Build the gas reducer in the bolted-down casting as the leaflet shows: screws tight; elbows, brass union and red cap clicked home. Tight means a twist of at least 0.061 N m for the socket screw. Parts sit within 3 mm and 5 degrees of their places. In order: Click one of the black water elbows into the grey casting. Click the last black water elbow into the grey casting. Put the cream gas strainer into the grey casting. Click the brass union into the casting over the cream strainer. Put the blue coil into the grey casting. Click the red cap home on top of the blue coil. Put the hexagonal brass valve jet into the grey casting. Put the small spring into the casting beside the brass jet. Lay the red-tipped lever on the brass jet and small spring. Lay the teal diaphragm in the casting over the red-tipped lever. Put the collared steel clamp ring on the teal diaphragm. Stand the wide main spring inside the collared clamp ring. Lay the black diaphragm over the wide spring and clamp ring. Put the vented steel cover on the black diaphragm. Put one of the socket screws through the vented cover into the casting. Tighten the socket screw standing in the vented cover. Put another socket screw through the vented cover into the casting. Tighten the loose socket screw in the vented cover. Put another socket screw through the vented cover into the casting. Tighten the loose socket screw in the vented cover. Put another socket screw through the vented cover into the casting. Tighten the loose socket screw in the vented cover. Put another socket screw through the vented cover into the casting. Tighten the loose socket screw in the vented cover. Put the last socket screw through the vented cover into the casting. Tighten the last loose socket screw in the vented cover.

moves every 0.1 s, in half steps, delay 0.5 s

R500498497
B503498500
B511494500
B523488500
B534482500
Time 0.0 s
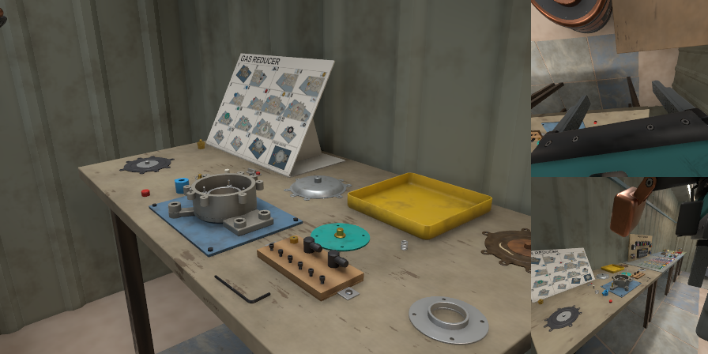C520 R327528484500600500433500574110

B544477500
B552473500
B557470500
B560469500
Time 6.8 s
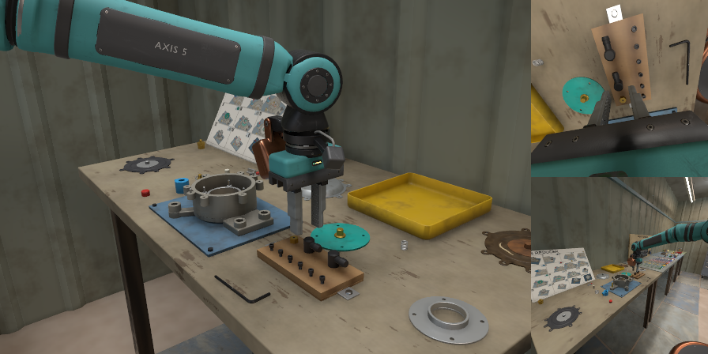C520 R512585416499600500417499444032

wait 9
R503506502
hold
hold
hold
hold
hold
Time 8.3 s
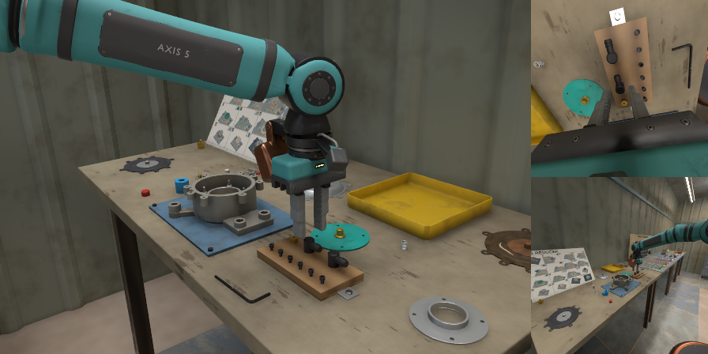C520 R512586416500600500418499443032

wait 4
R499518502
R497532501501500498500
R497540501
R500538500
R500530500
R502524501
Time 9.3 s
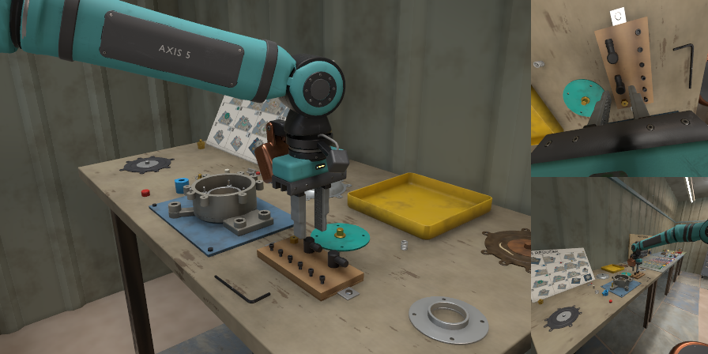C520 R512586416500600500418499443032

hold
hold
hold
R502504501500500500468
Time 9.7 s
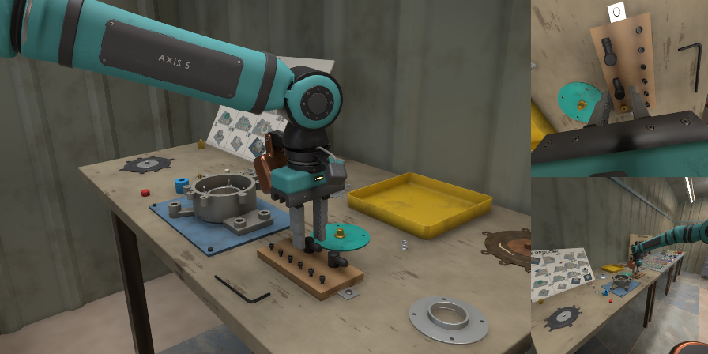C520 R512591416500600500418500443032

hold
hold
hold
R501500503
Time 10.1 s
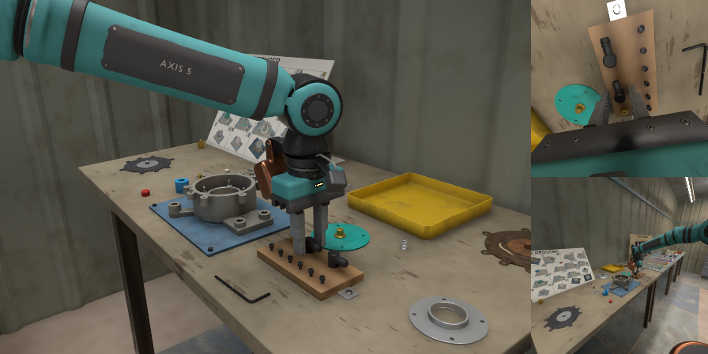C520 R512593416500600500418500443032

R499486502
R499468504
R490456518
R480454540
R460456572
R445458598
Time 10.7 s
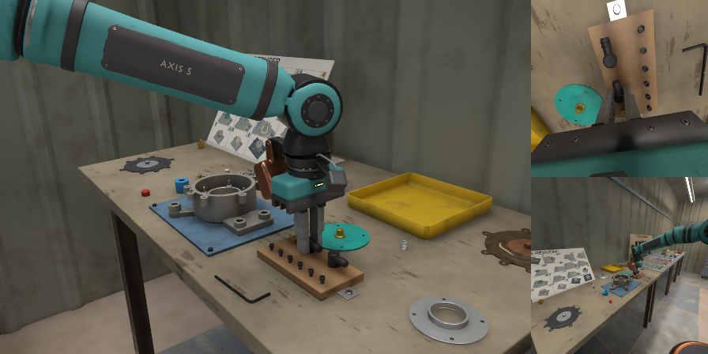C520 R512593416500600500418500443016

R431458618
R428458623
R436464611
R449476591
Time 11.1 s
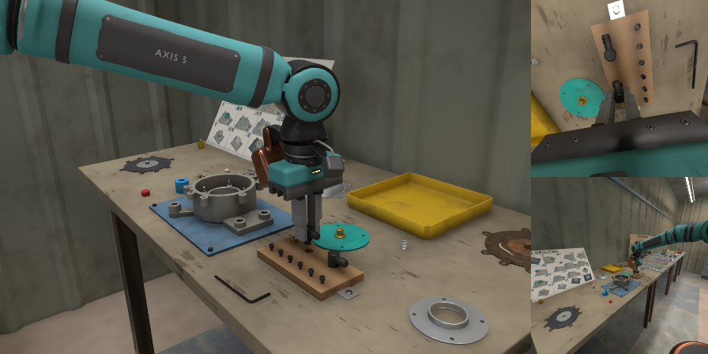C520 R511588418500600500418501443016

R464500563
R478526538
R491546520
R499552509
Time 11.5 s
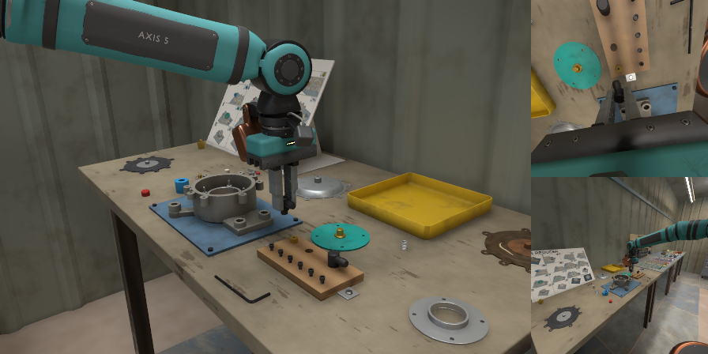C520 R501580434501600500418501443016

R502544504
R502532501
R500520500
hold
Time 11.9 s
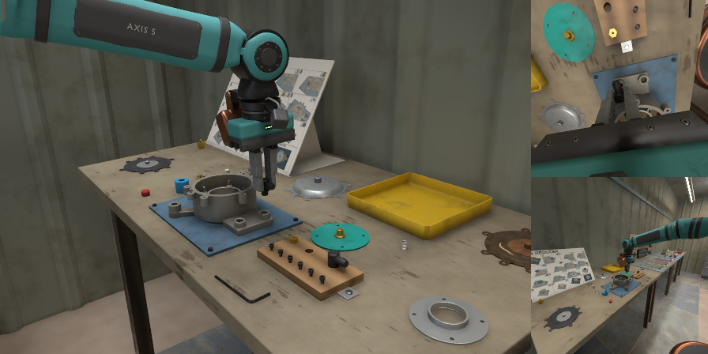C520 R494578446501600500418501443016

hold
hold
hold
hold
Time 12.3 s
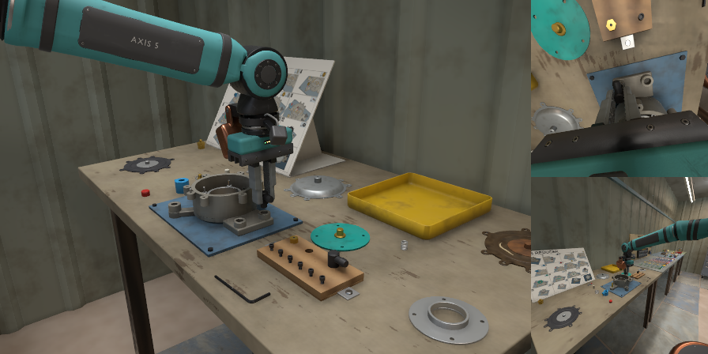C520 R494585447500600500418500443016

hold
R504508501502498501500
R504514501503498502500
R504518501
R503522500
R503526500
R502534501
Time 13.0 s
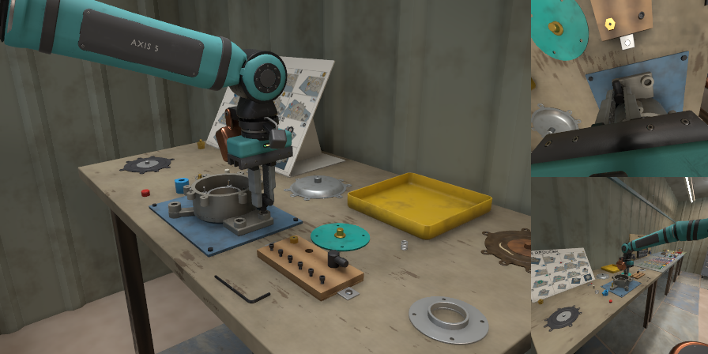C520 R494586447500600500418501443016

R502536501
R502538501
R502538501
R502538501
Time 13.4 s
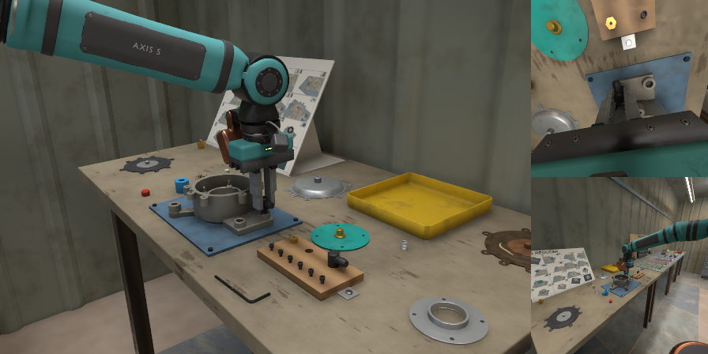C520 R494588447500600502418501443016

hold
hold
R502526501
R502514501
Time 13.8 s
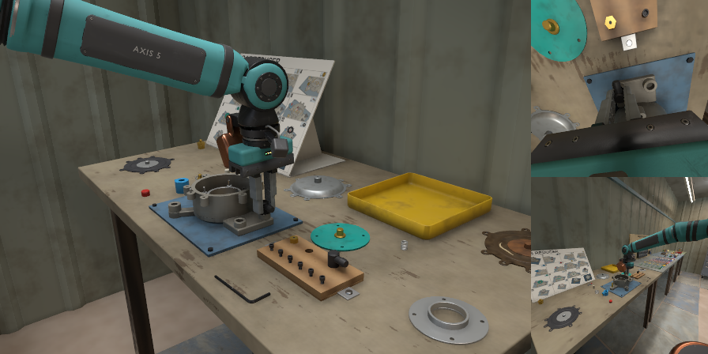C520 R494589447500600502418501442016

R502506501
R502500501
hold
hold
R502500501502500501500
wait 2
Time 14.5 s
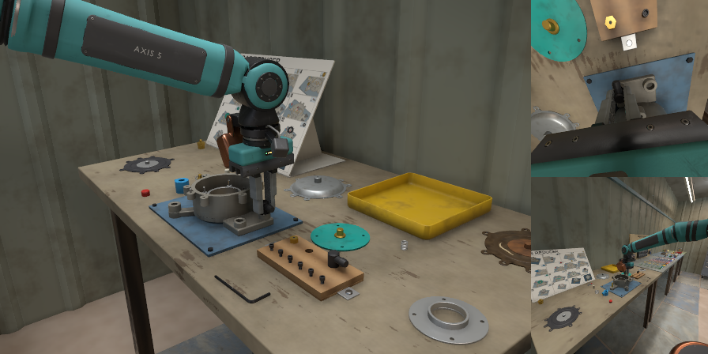C520 R494589447500600501418501442016

hold
R502500501502500501510
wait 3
R503494500
R504476498
R513468485
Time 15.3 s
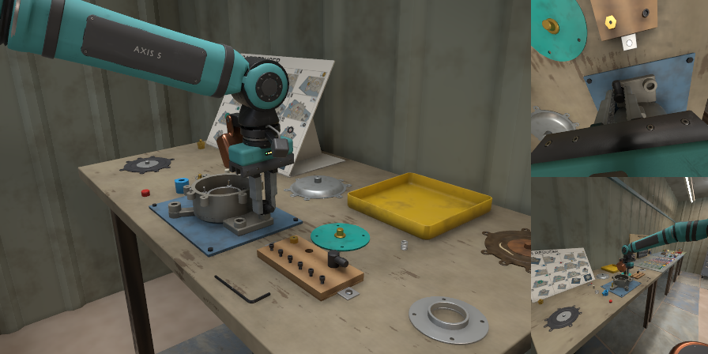C520 R494589447500600502418501442026

R528470461
R547484430498500499500
R564496399
R578506376497500500506
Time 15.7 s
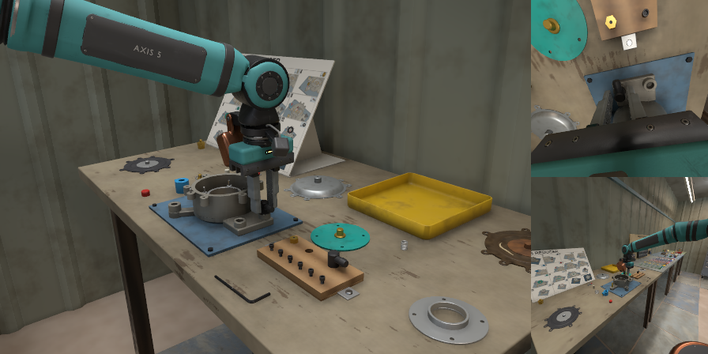C520 R494588447499600502418501442026

R587508363
R588510361497502500500
R584510368
R572508384497500498500
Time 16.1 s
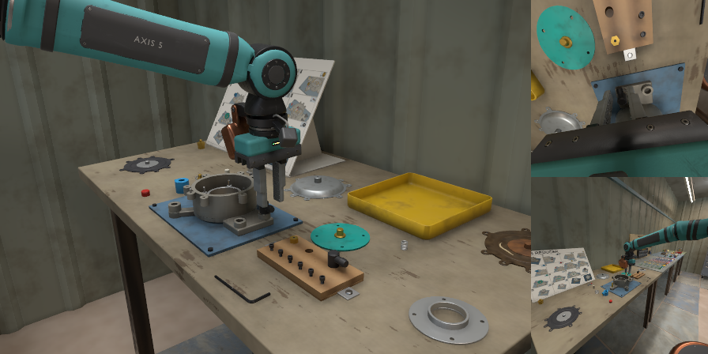C520 R498584440500600502418501442026

R556508410497500498500
R539506437
R525508464
R513510482
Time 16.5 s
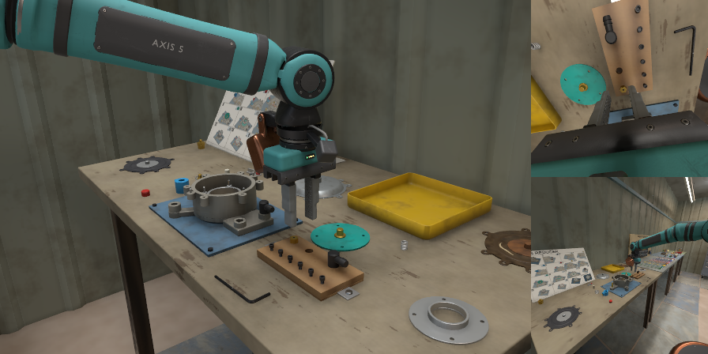C520 R511584420499600502418500442032

hold
R503506500
hold
hold
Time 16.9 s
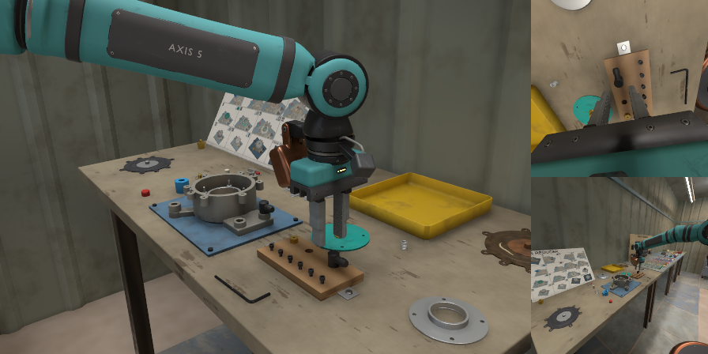C520 R519585406500600501418500443032

hold
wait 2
R500518503
R499532502499502502500
R499544502
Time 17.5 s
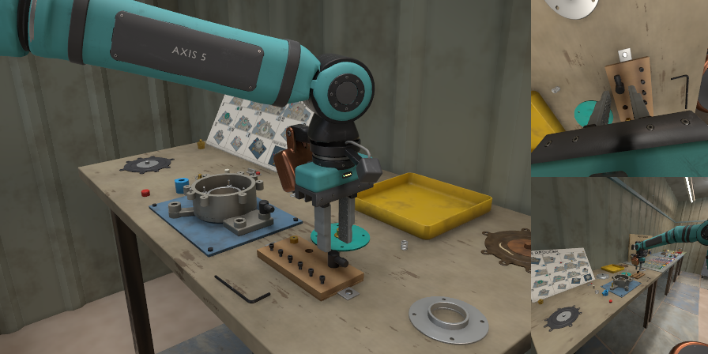C520 R520586404500600500418500443032

R499542502
R501534503500500500500
R501524503
hold
R502510501500500500468
hold
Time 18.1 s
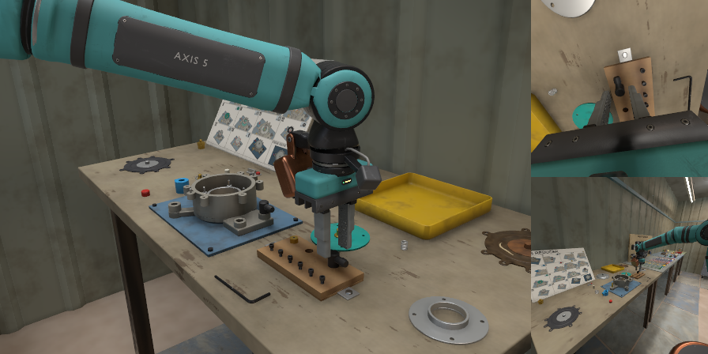C520 R520589404500600500418500443032

R502504501
hold
R501500503
R501486503
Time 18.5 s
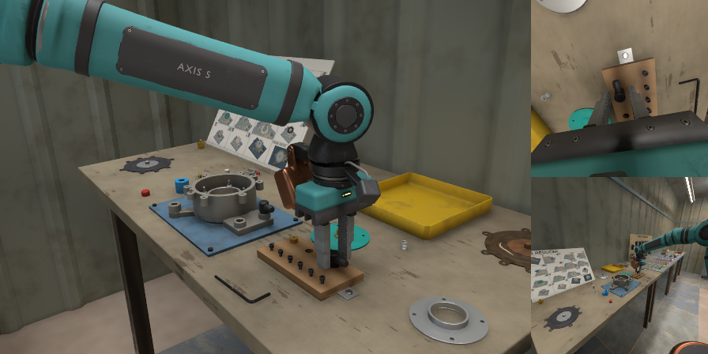C520 R520593404500600500418500443032

R498468503
R484460516
R467460533
R439464560
R416466583
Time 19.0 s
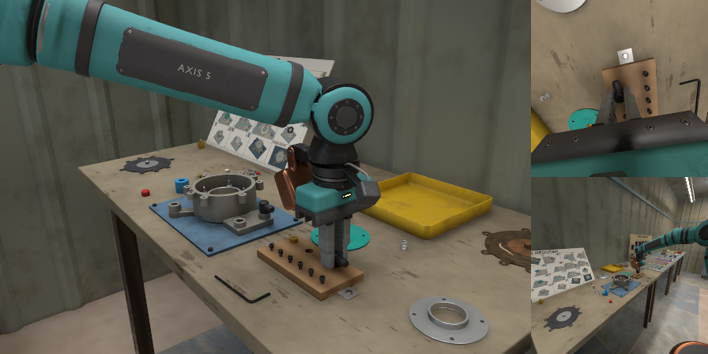C520 R520593404500600500418500443016

R398468599
R386466609
R382468611
R386468609
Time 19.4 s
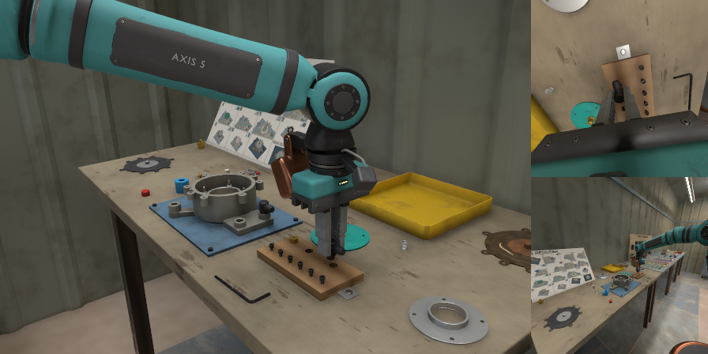C520 R518588406500600500418500443016

R400474596
R417482581
R441504557
R463526536
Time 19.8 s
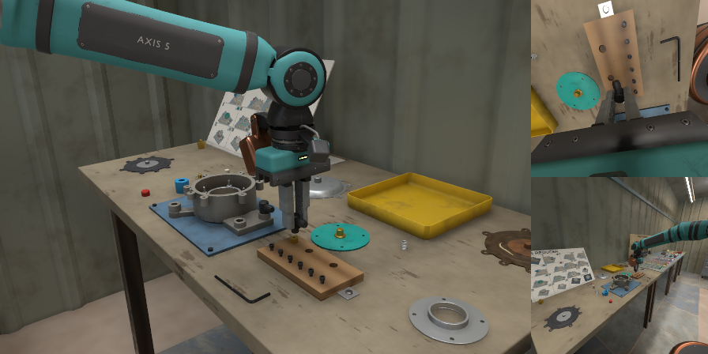C520 R504582419500600499418500443016

R483546517
R494552508
R499546504
R502534501
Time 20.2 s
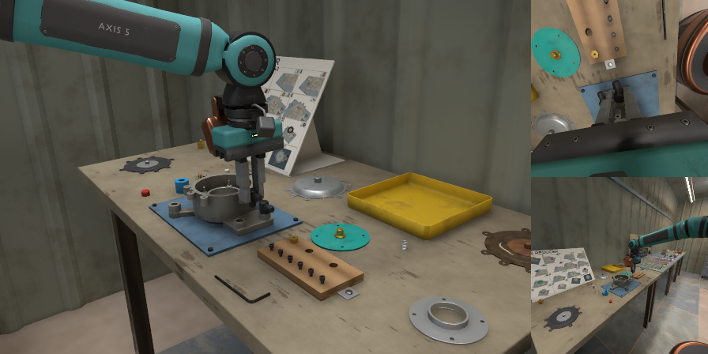C520 R488577435500600499418500443016

R502520501
hold
hold
hold
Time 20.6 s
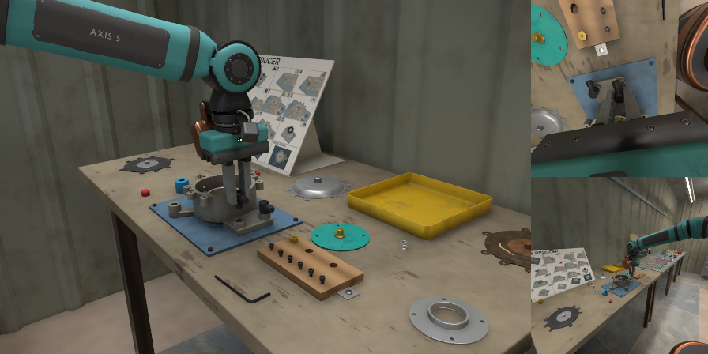C520 R483582439500600500418500443016

R503504499
hold
hold
hold
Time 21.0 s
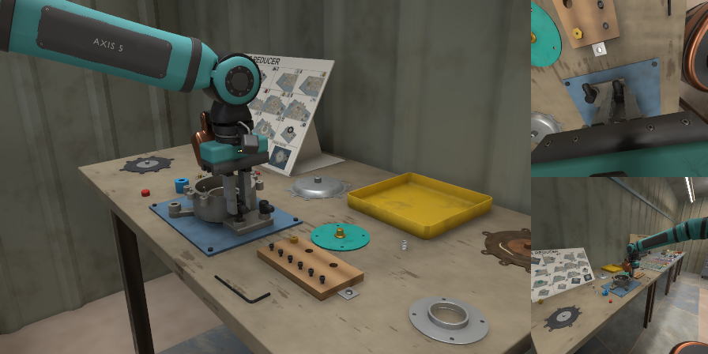C520 R483586439500600500418500443016

R502508501
R502512501502498504500
R502518501
R503522499
R503528500
R502534501
R502536501
R502538501
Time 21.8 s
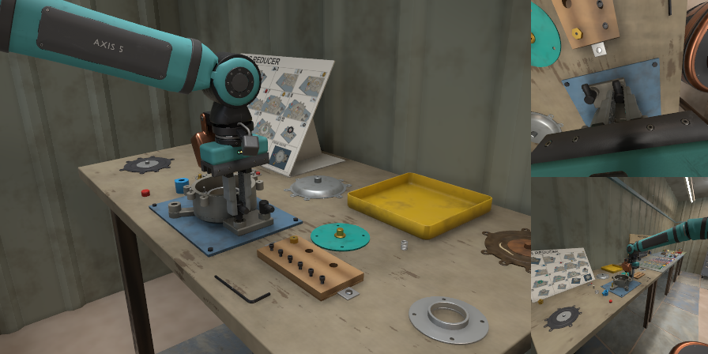C520 R483586439500600500418500443016

R502538501
hold
hold
hold
